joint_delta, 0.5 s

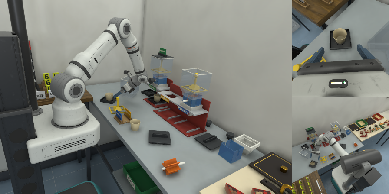R joints -19 47 102 -129 -63 33, 470 300 69, -45 57 -68, 78 62 0, 110. Torso joints 454. Base. Camera -147 -845 585, 56 74 -38, 82 -57 7

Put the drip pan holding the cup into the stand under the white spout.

R474522513534531478500
